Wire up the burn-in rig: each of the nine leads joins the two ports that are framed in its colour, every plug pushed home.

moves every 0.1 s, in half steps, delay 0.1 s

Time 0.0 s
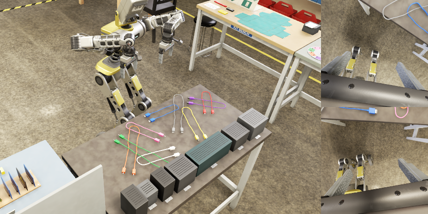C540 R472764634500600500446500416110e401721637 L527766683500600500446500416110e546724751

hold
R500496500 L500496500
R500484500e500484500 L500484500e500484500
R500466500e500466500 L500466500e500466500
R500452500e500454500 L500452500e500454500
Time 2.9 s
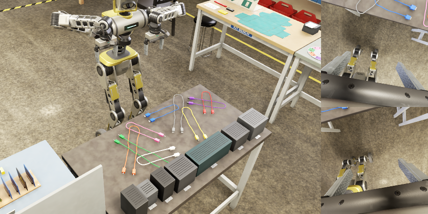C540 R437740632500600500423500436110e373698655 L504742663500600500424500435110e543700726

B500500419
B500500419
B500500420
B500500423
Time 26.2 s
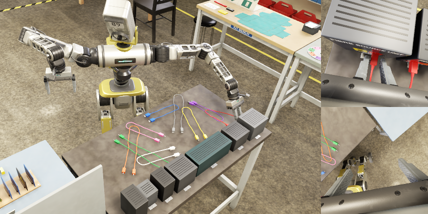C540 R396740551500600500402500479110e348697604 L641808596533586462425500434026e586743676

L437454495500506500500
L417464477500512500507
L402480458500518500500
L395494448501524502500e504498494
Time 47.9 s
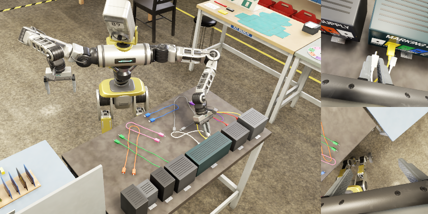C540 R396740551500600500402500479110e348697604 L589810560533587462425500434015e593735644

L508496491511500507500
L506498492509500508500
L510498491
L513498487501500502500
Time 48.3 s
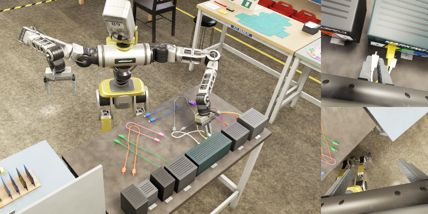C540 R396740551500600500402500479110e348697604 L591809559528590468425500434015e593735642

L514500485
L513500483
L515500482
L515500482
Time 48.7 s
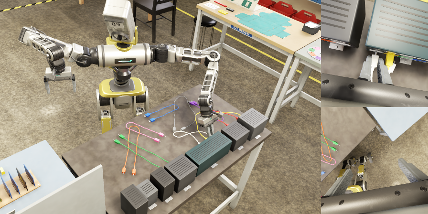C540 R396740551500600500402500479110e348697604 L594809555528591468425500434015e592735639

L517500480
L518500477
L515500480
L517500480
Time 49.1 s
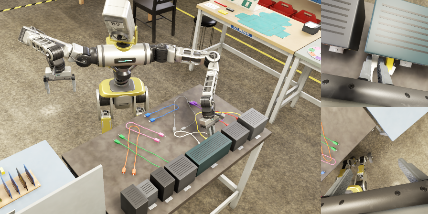C540 R395740551500600500402500479110e348697604 L595809554527592470425500434015e592735637

L513500483
L507500489
L504500494
L499500498
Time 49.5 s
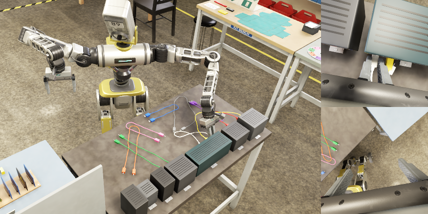C540 R396740551500600500402500479110e348697604 L595809554527591470425500434015e592735637

hold
hold
hold
L499500498500500500511
hold
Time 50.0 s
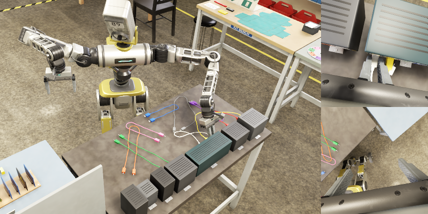C540 R396740551500600500402500479110e348697604 L595809554528591468425500434015e592735638

hold
L500500500
L495490504
L489470510
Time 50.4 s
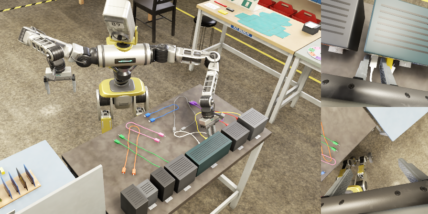C540 R396740551500600500402500479110e348697604 L595809554528591468425500434026e592735638

L471456514497508499500
L444452510494520496500
L429478502492530494507
L429520494490538495500
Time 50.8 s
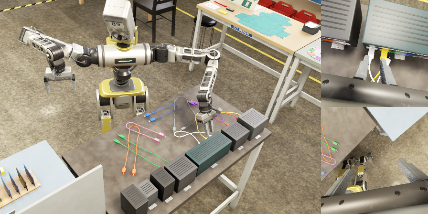C540 R396740551500600500402500479110e348697604 L589801556527590465420500439026e593734643

Re501500502 L448548488492534496500e500504487
L474552485495522497500
L495536485497510499500
L500520494
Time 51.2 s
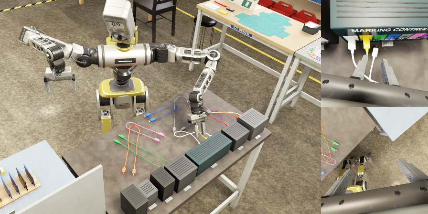C540 R396740551500600500402500479110e348697604 L578808554521587454409500459033e593735641

hold
hold
hold
L505520490
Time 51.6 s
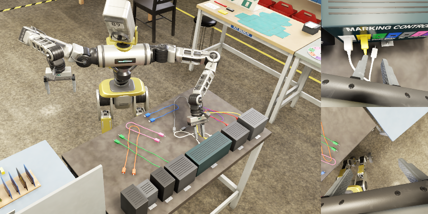C540 R396740551500600500402500479110e348697604 L578810553520586454408500460033e593735640

L510538480500498500500
L513546477
L515550476
L515552476
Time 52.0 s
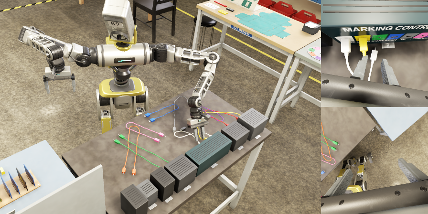C540 R395740552500600500402500479110e348697604 L578813551522586454409501458033e592736636

L514552479501502504467
L513546481
hold
L504508492503500501505 B500500500
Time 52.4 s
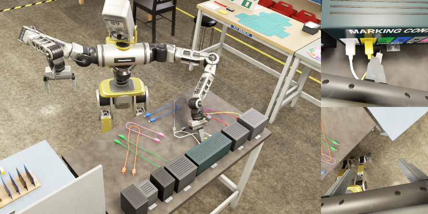C540 R395740552500600499402500479110e348697604 L581815551526585454410503456000e592737635

R504504488 L504508492502500499500
hold
L505520484
hold
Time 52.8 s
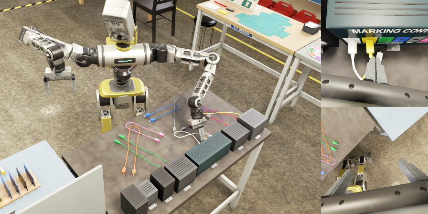C540 R395740552500600500402500479110e348697604 L581813552528585454411504454001e592737637

hold
L504518486
L504516488
hold
L503514491
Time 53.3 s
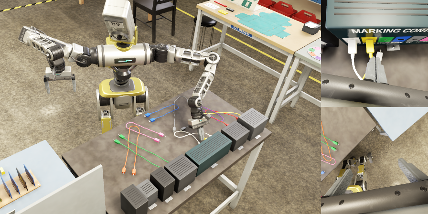C540 R395740552500600500402500479110e348697604 L581813552527585454411504455001e592737637

L503512491
L503512491
L504512492
L502510493
L503510495
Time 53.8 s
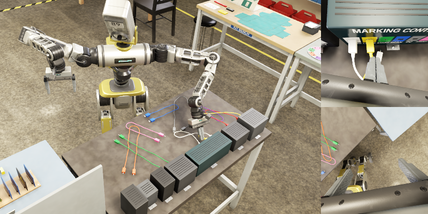C540 R396740551500600500402500479110e348697604 L581813553527585454411504455000e592736638

L503510495503500501500
L501506496504494499500
L499500496507488496524
L497494497509484495500
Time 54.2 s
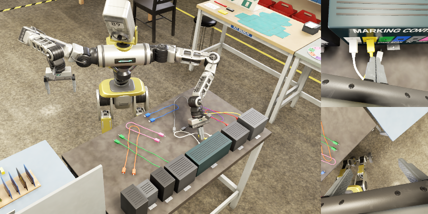C540 R396740551500600500402500479110e348697604 L581813553528585456412505453000e592736637

L491490499511484494500
L491488499506488494500
L482488495
L479492494499498498500
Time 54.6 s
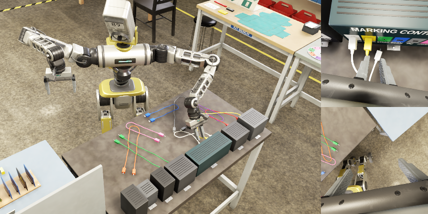C540 R396740551500600500402500479110e348697604 L579811553535587464417511445025e591736631

L483498493
hold
hold
hold
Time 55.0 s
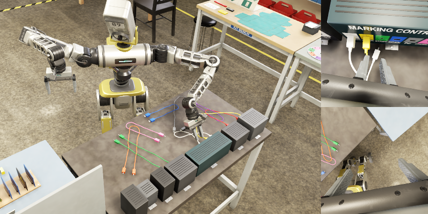C540 R396740551500600500402500479110e348697604 L578811552537586465418512444026e591736629

hold
L486498496
L481498494
L478498490499504503500
L477502488
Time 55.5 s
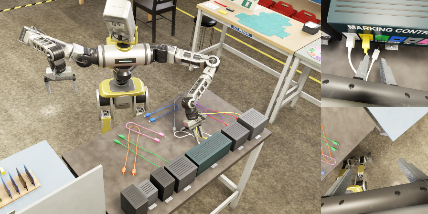C540 R396740551500600500402500479110e348697604 L577811552538586465418513444027e590736628

L481506487
L483508487
L483510487
L484514484
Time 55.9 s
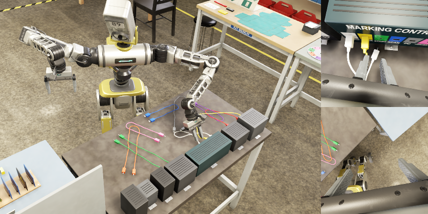C540 R396740551500600500402500479110e348697604 L577812551538586466419513443027e590737627

L499500498500500500500
hold
hold
hold
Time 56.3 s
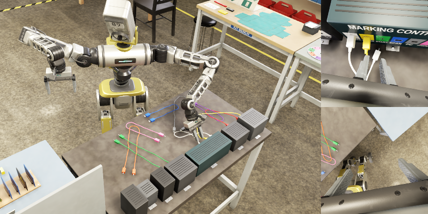C540 R396741551500600500402500479110e348697604 L578812552540586467420515442026e590737627

hold
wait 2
L494498496
L496496499
L496492501
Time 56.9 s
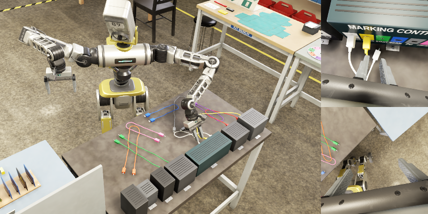C540 R396740551500600500402500479110e348697604 L578812552539586467420514442025e590737628

L495490504
L493488504
L493486504
L497490503
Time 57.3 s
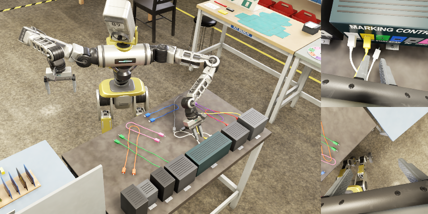C540 R396740551500600500402500479110e348697604 L577810553538586466419514443025e591736629

L497490503
L495490504
L496490506
L496492506
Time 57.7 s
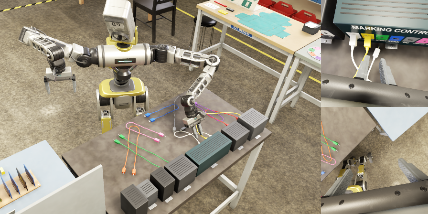C540 R396740551500600500402500479110e348697604 L576808554538586466419514443025e591736630

L495490504
L497490503
L499494503
hold
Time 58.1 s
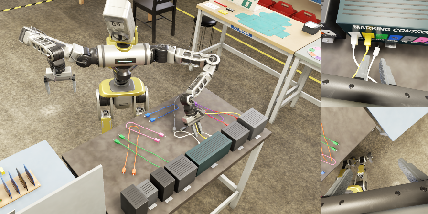C540 R396740551500600500402500479110e348697604 L575806555538586466419514443025e591735631

hold
L499500498
L497504497
L496506493500502500500
L496508493501504502500
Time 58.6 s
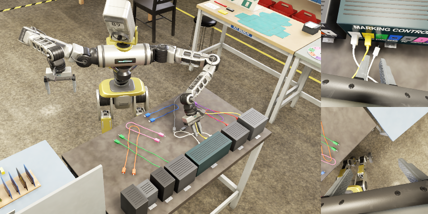C540 R396740551500600500402500479110e348697604 L575806554538586466419514443025e591735630

L498508492
L498508492
L497508490
L499510492
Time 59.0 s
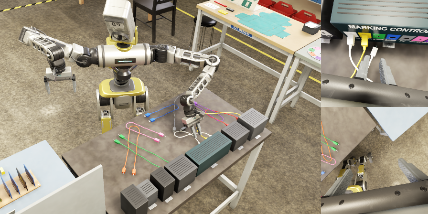C540 R396740551500600500402500479110e348697604 L574807553537586465418513444025e591736629

L503510495
L503510495
L503510495
L503510497
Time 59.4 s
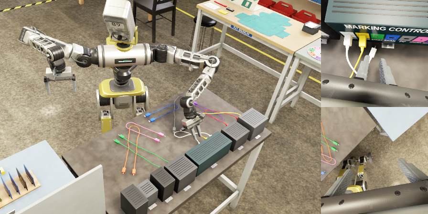C540 R396740551500600500402500479110e348697604 L575809551537586465418513444025e590736627

L505510496
L505510496
L505510496
L505510496
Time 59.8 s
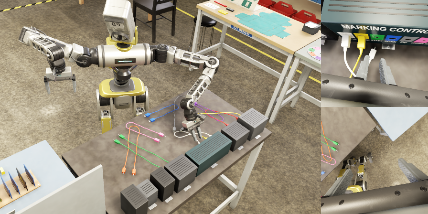C540 R396740551500600500402500479110e348697604 L576812550537586465418513444025e590737626

L505510496
L506510498
L506510498
L506510498
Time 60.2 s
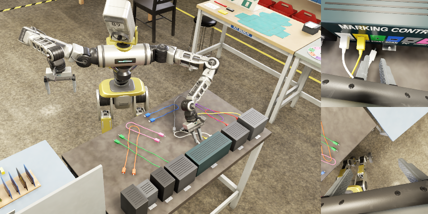C540 R396740551500600500402500479110e348697604 L577814550537586465418513444025e590738626

L506510498
L506510498
L506508498
L506508498
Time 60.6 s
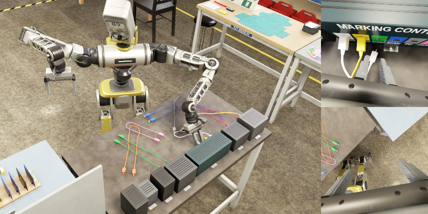C540 R396740551500600500402500479110e348697604 L578816549537586465418513444025e590739626

L506510498
L505510496e498498492
L505510496e497498490
L505510496
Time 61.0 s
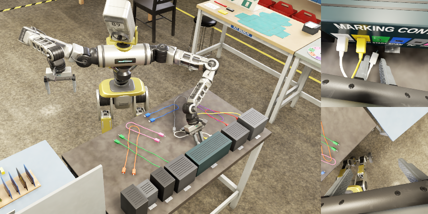C540 R396740551500600500402500479110e348697604 L579818549537586465418513445024e589739625

L505508496
L503506497
hold
hold
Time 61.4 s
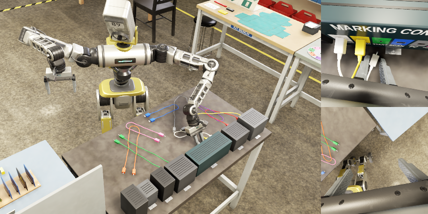C540 R396740551500600500402500479110e348697604 L580819548537586465418513444024e589739624

hold
L500500500499500498476
hold
hold
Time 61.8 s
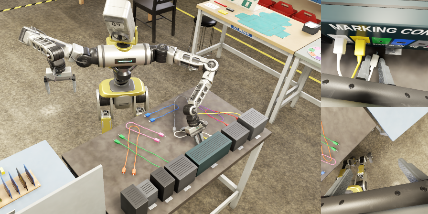C540 R396740551500600500402500479110e348697604 L580819548538586465418514444015e589739624

hold
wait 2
L494472506499498503500
L488442514497496503500
L488416523497496503500
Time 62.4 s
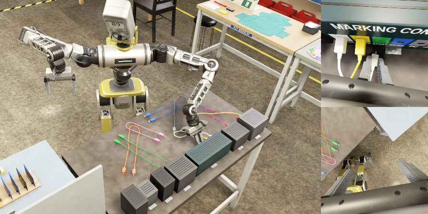C540 R396741551500600500402500479110e348697604 L579816549537586465418512444015e590738627

L499410534496494506500
L530430560496492508500
L564462580494490508500
L581496585494490508500
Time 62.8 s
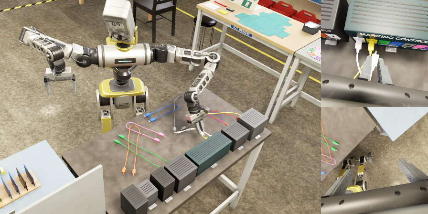C540 R396741551500600500402500479110e348697604 L582800559535586464421507439015e593735646

L581518579496492508500
L571534561496494506500
L559540540497494503500
L543536515
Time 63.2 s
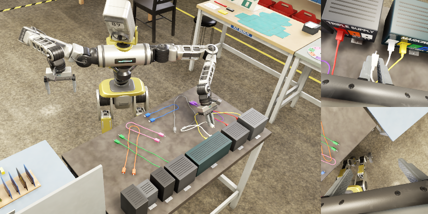C540 R396740551500600500402500479110e348697604 L597803573533587462424501435015e591736661

L528528495
L514516491498500501500
hold
hold
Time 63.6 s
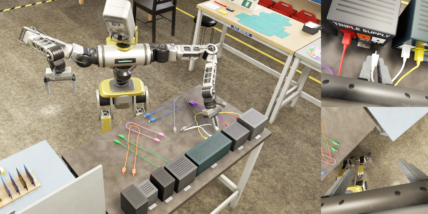C540 R396741551500600500402500479110e348697604 L603809573533587462425500434015e591736661

hold
hold
L510498486502500499500
L520498477
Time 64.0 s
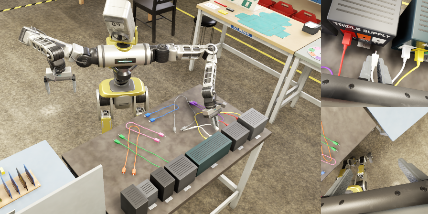C540 R396740551500600500402500479110e348697604 L604809573533587462425500434015e592736661

L521498474
L517498480
L515500480
L515500482
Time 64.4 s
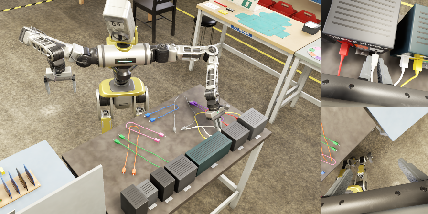C540 R396740551500600500402500479110e348697604 L608809569533587463425500434015e592736657

L517500482
L518500479
L518500479497500499500
L515500482
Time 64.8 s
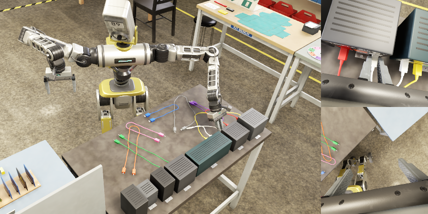C540 R396740551500600500402500479110e348697604 L609809567532588464425500434015e592736654

L511500488
L504500494
L501500497
L496500501
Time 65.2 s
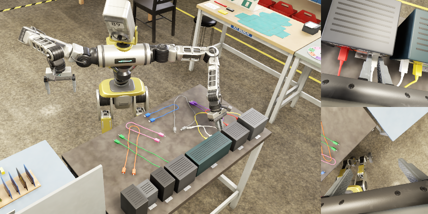C540 R396740551500600500402500479110e348697604 L609809567532587464425500434015e592736654

L496500501
hold
hold
L496500501500500500511
hold
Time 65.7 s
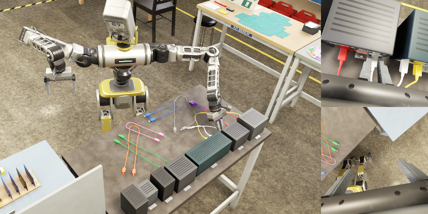C540 R396740551500600500402500479110e348697604 L609809567533587463425500434015e592736655

hold
hold
L496490506
L483472512
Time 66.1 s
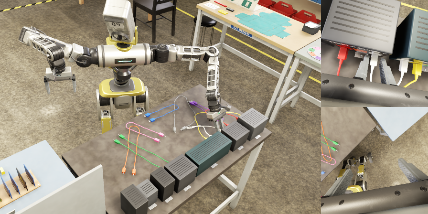C540 R396740551500600500402500479110e348697604 L609809567533587463425500434026e592736655

L460458513500508500500
L431458508500522500500
L410468500500536500507
L398484491501546502500
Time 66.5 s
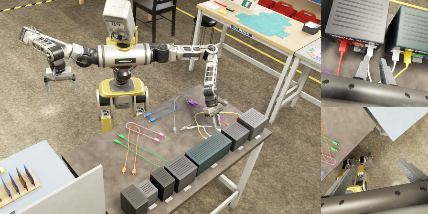C540 R396740551500600500402500479110e348697604 L600801569530587460421500439026e592735660

L396496486501552502500
L400500484500556500500
L405500487500558500500
L410500488500560500500
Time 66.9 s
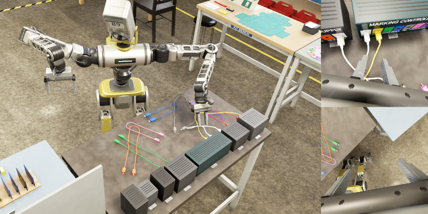C540 R396740551500600500402500479110e348697604 L579799567514587452404500472033e592735660

L413500486501560502500
L416500488501560502500
L418500487500560500500
Re500500500 L420500488498560501500e503494459
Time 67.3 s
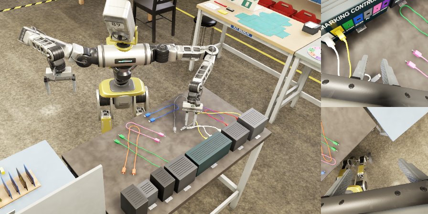C540 R396740551500600500402500479110e348697604 L558799564489587452402500521033e593736654

L422500488500562500500
L422498488500562500500
L421502490500560500500
L422500488498560501500
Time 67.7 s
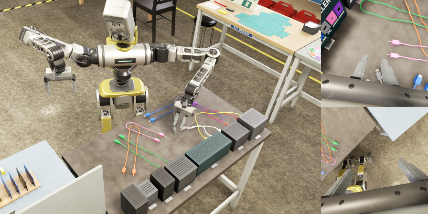C540 R396740551500600500402500479110e348697604 L543799562472587460418500557033e593734645

L422500488500562500500
L422500488500562500500e486494418
Re498496501 L423500489500560500500e479494416
L420500488500560500500e476500413
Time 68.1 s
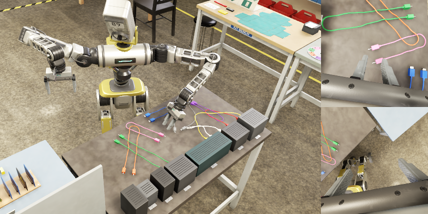C540 R396740551500600500402500479110e348697604 L527799559457587476451500587033e591734630

L418500489501560502500e466506410
L416498488501560502500e457504409
L414500488498560501500e446504406
L412502487498560501500
